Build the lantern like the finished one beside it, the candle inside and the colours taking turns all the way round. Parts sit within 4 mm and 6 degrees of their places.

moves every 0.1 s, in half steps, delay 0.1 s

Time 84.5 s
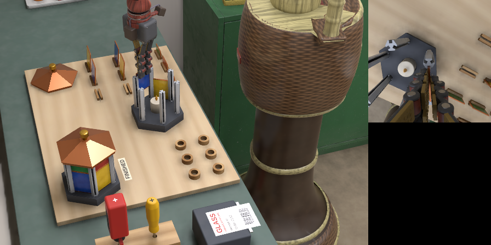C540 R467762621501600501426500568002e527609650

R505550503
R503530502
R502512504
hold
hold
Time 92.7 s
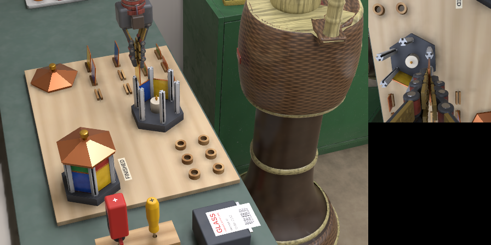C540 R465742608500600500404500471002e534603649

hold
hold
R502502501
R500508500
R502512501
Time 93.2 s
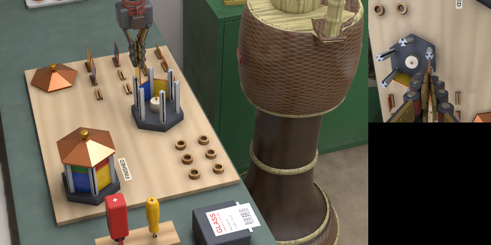C540 R465743608500600500404500471002e533604648

R502512501
R503506502499500502500
hold
hold
hold
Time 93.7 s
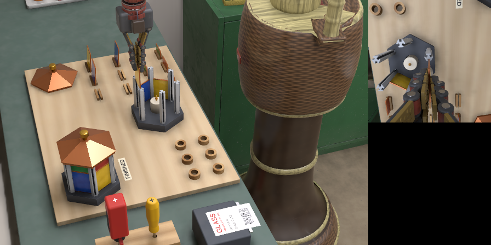C540 R465745607500600500404499471002e532605648

R502524504
R502554504
R502574501
R500576500
R502576501
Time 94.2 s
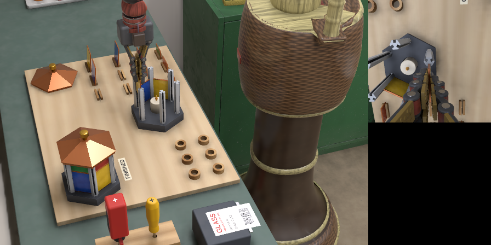C540 R465758607500600500404500471002e528610645

R504570505
R502550504
R503530502
R503510502
hold
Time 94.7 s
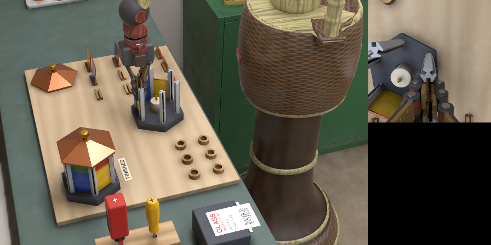C540 R465772608500600500404500471002e521619641

hold
hold
R502500501500500500510
R503500502500500500508
hold
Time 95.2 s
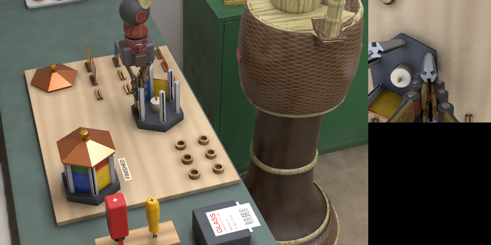C540 R465772608499600500404499471002e521619641

hold
hold
hold
hold
R502496504
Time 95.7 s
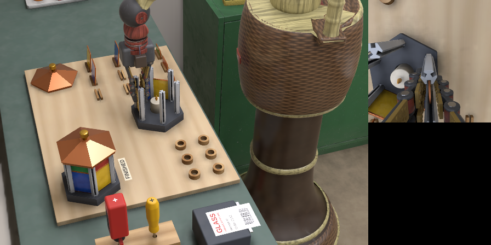C540 R465773608500600500404499471014e521619641

R501488503
R501474503
R502454501
R503436502
R502418504500500500508
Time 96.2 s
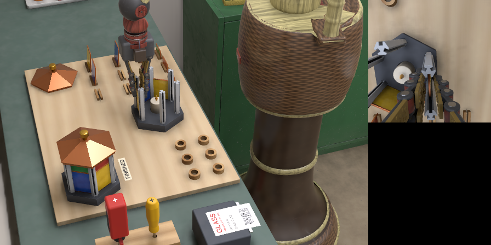C540 R465766607499600500404499471014e523617642

R501404506
R495408511
R487426520
R477456533
R464480546
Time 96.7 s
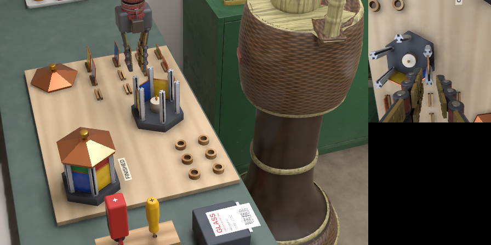C540 R462745611499600499404499471022e531605650

R455508559
R446528570
R443542575
R441544577502500501500
R443544578
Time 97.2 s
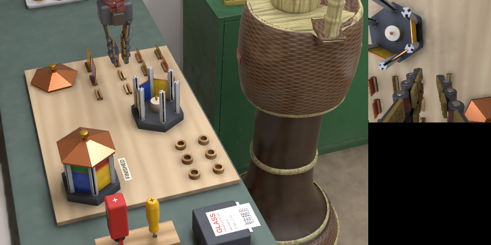C540 R449751627500600499404500471022e523609654

R441544576
R441546577
R440546578
R445542571
R453534562
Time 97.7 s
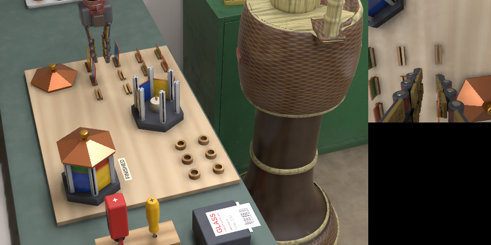C540 R432764647501600500404500471022e508621662

R464526548
R475518536
R486508522
R496502509
hold
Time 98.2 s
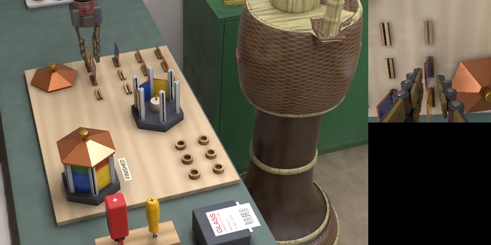C540 R424771657500600500404500471022e501628668

hold
hold
R501514503
R501530503
R502538501
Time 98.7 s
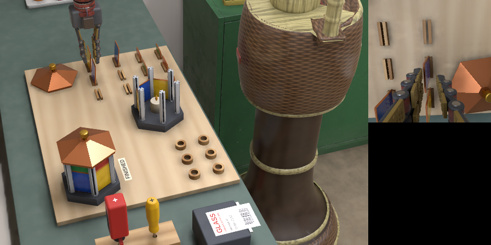C540 R424773657500600500404500471022e500629667

R502530501
R503516502
R503502502
hold
R503496502500500500478
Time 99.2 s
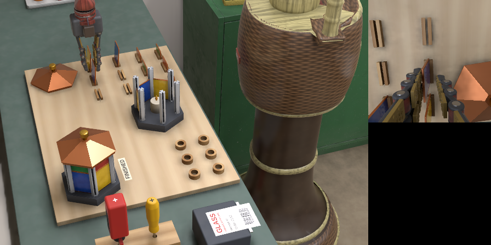C540 R424779656500600500404500471022e498634667

hold
hold
hold
hold
hold
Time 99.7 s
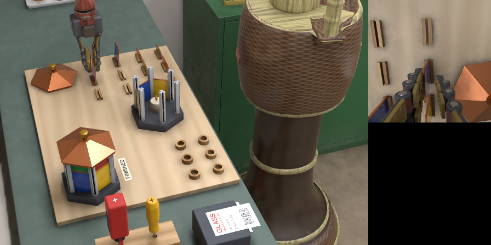C540 R424779656500600500404500471015e497634667

hold
hold
hold
hold
R501492503
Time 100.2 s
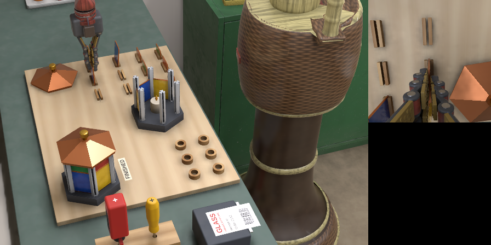C540 R424779656500600500404500471002e497634667

R502480501
R502464501
R502446501
R503430502
R507414500500496500500
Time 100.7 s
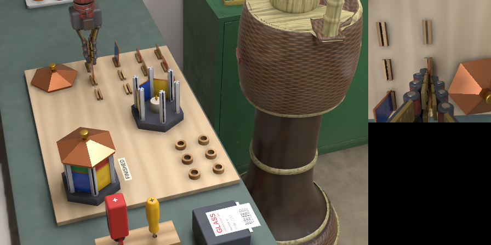C540 R424769656499600500404499471002e502627667

R513406491500490500500
R523414479498482499500
R532426468499476497500
R544444454501472498500
R552456441500468500500
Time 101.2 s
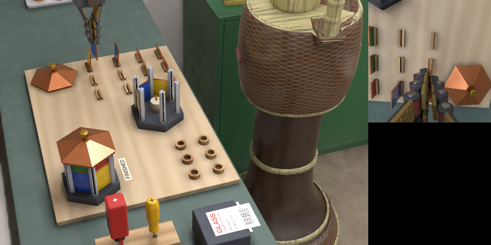C540 R429749651499600500410499457002e511616666

R563468431500466500500
R569472426499466497500
R573476423499466497500
R572478425498466499500
R572478425498466499500
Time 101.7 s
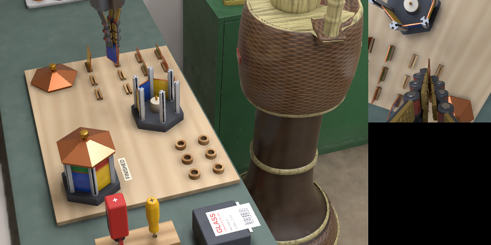C540 R448742629499600500430500429002e526605657

R570478424498464499500
R571478422498464499500
R570480424499466497500
R564488429499466497500
R556500439498468499500
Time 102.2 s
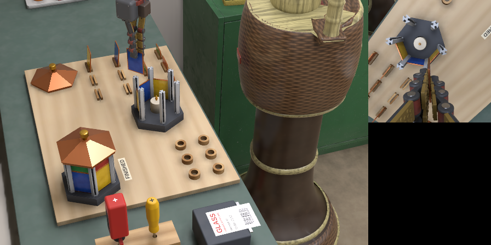C540 R467737608499600501456500410002e537601650

R545508453498470499500
R532512466498474499500
R520516480498480499500
R514518490498486499500
R508510498
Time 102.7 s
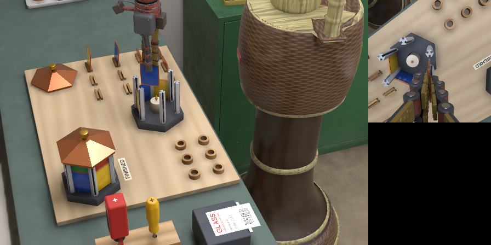C540 R474741599500600500476500403002e539602646

R503500502499498502500
hold
R503496502500500500500
hold
hold
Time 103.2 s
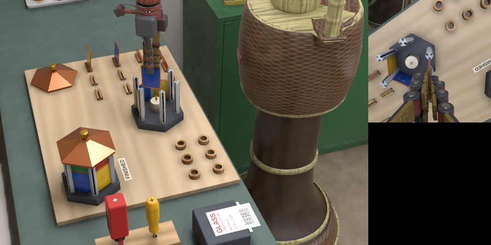C540 R475742599500600500478500403002e539602645

R501500503
R503506502
R503512502
R503512502
R502506504
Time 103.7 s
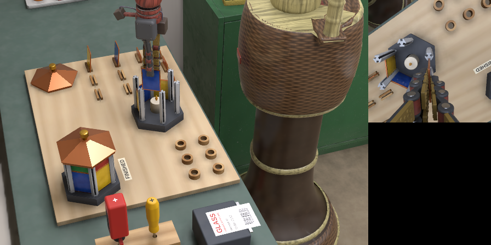C540 R475745599500600500478500403002e538603644

hold
hold
hold
R502524501
R502552501
R503574502
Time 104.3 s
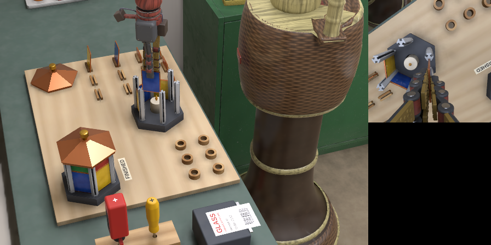C540 R475749599500600500478500403002e535607642

R502578501
R503576502
R503568502
R502550504
R502530504
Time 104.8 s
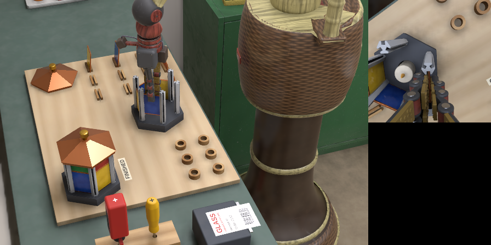C540 R475770599500600500478500403002e526617636

R503512502
hold
R503500502
hold
R502500504500500500510
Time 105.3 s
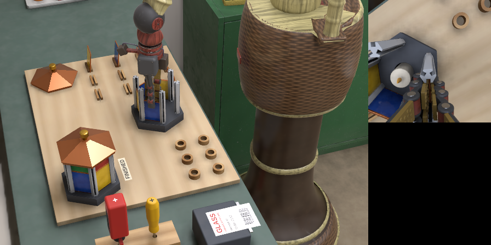C540 R475772599500600500478500403002e526618636

R502500504500500500508
hold
hold
hold
hold
R503492502
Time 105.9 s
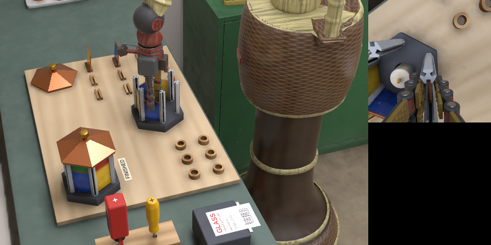C540 R475773599500600500478500403014e526619636

R503480502
R503466502
R503448502
R503432502
R501412503
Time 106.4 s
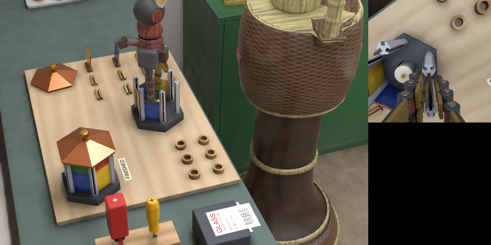C540 R475765599500600500478500403014e528615638

R500402504500500500508
R494410513500504500500
R487430525501510498500
R474456540501516498500
R464480553500520500500
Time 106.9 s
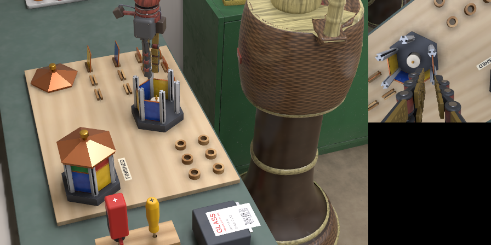C540 R473744602500600500473500404019e537603645

R453502565500526500500
R447520575500528500500
R445530581500530500500
R445530581502530501500
R445528581502530501500
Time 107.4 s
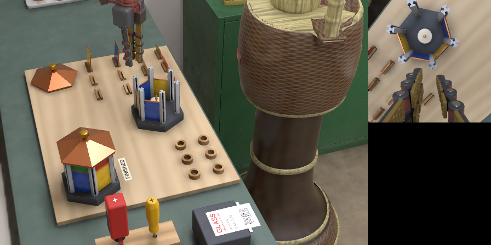C540 R459748621500600499450500413022e530605652

R445530581502530501500
R444530583501532503500
R443530582501530503500
R444530583502530501500
R444530583502530501500
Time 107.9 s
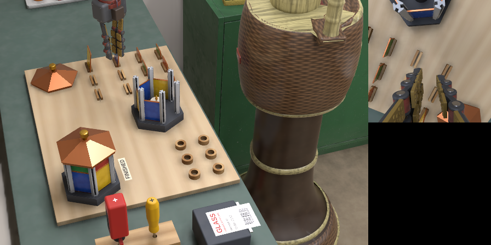C540 R443757642500600499428500431022e517613661

R444530580501530503500
R444530580501530503500
R444530583501530503500
R445528581502530501500
R453526570502528501500
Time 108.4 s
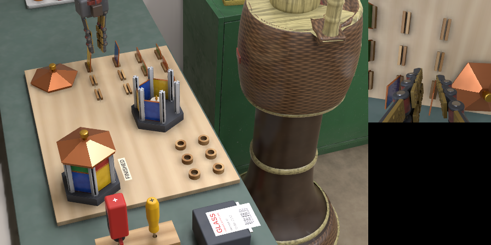C540 R426767665500600500410500456022e503625673

R461520558501524503500
R472514544501518503500
R482508531502512501500
R493502515502506501500
hold
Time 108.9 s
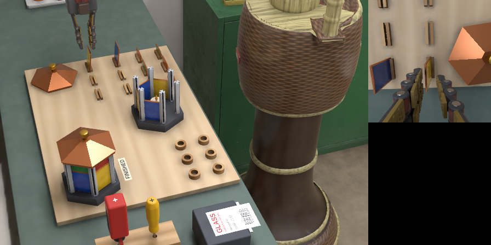C540 R418771676500600500405500470022e498631677

hold
R502498501
R502500501
R500514500
R500528500
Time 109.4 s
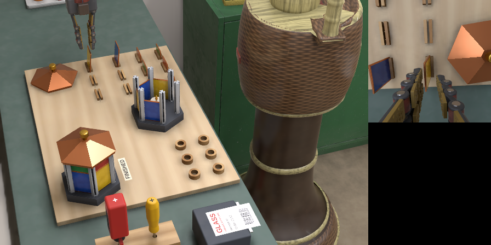C540 R418771676500600500404500470022e498631678

R500536500
R500530500
R504516500
hold
hold
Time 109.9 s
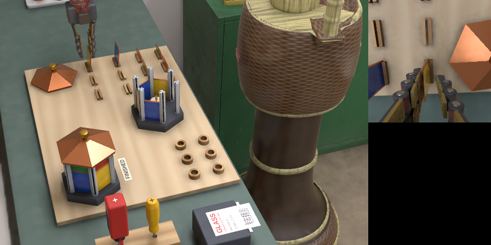C540 R418779675500600500404500470022e495636677

R503496502500502500478
R502498501
hold
hold
hold
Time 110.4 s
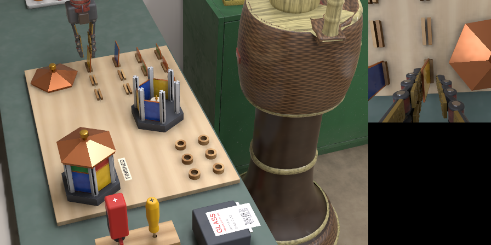C540 R418779675500600500404500471018e495637677

hold
hold
hold
hold
hold
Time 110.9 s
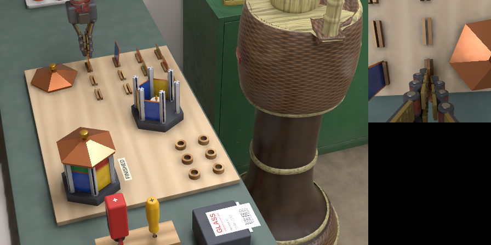C540 R418779675500600500404500471002e495636677

R502494501
R502482501
R502464501
R502444501
R506430499
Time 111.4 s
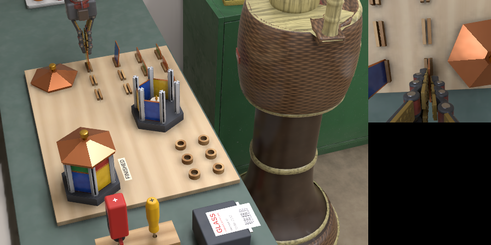C540 R417774675500600500404500471002e496634677

R513422491500504500500
R522420481498508499500
R534428469498514499500
R544438457500518500500
R557454441501522498500
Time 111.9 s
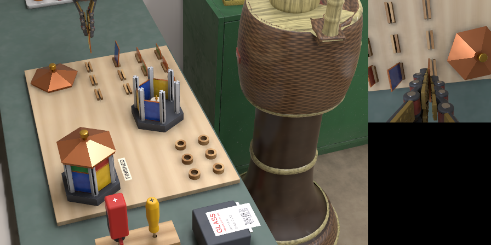C540 R424754669499600500402499481002e508618674

R566466431499526497500
R571474427498528499500
R572476428498528499500
R572474428498526499500
R574474429498526499500
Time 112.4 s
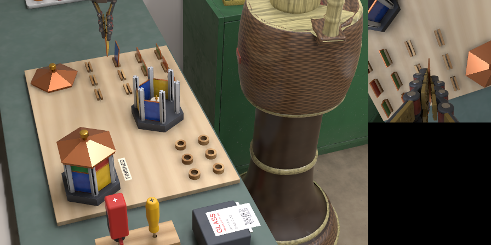C540 R441747651499600500400499503002e519610667

R574474426498528499500
R574476426499528497500
R572474428499528497500
R572474428498528499500
R572474428498526499500
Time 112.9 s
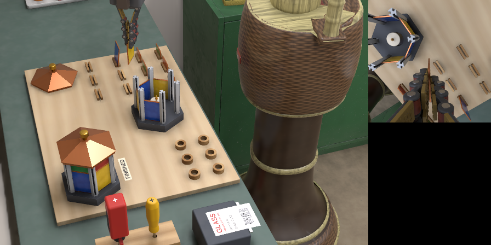C540 R460741631499600501404499528002e532602660

R574474426498526499500
R574474426497528498500
R571478429497528498500
R563490436498526499500
R554506445498526499500
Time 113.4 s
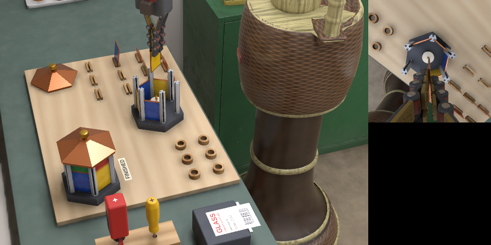C540 R481736610499600500415499553002e547596653

R541516458498524499500
R530520472498522499500
R517522485498516499500
R508522495498512499500
R504512500
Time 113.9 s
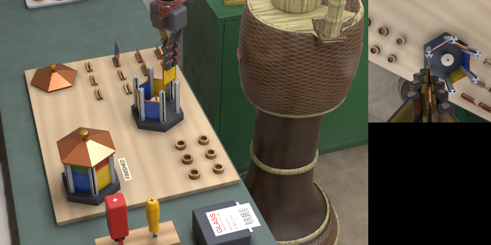C540 R487741603500600500426500567002e547598649

R503502502
hold
hold
hold
R501502503
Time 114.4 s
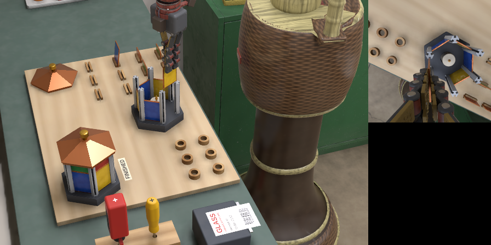C540 R488742603500600500427500568002e547598649

R501508503
R502512504
R502512504
R502506504
hold
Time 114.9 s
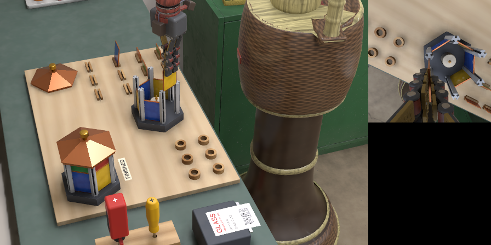C540 R488746603500600500427500568002e545600647

hold
hold
hold
R502524501
R503552502
R503574502
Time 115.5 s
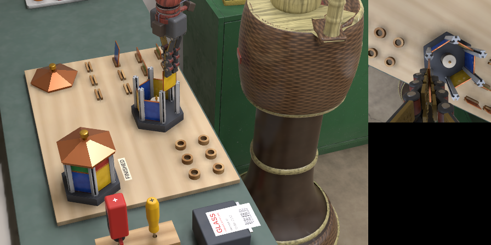C540 R488747603500600500427500568002e544601647

R502578501
R502578504
R502568504
R502550504
R503530502
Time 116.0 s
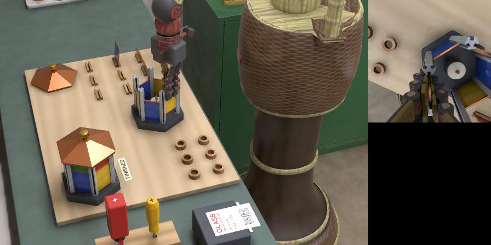C540 R487768603500600500427500568002e534612639

R503512502
hold
hold
R502502504500500500510
R502502504500500500508
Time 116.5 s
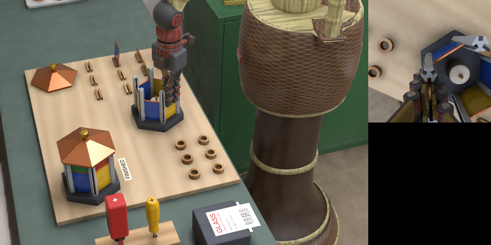C540 R487772603500600500427500568002e532614638

hold
hold
hold
hold
hold
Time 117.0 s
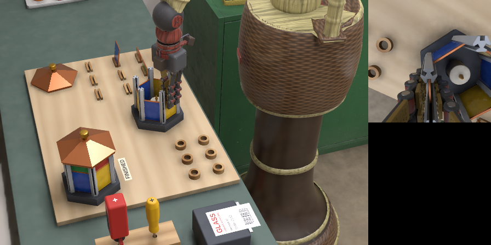C540 R487773603500600500427500568014e532615637

R503494502
R503492502
R502480501
R502464501
R502444501
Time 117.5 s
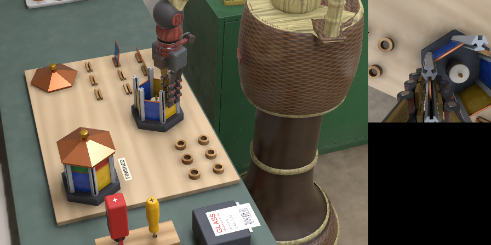C540 R487771603500600500427500568014e533614638

R504428505500500500508
R501410506
R499402509
R491416521500496500500
R483436534500490500500
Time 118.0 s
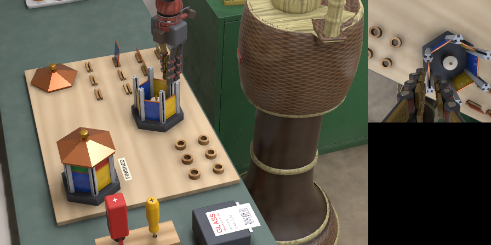C540 R487748605499600499426500567016e544601648

R473464549501482498500
R465486563501476498500
R456512579501472498500
R452526590502468501500
R451534595502466501500
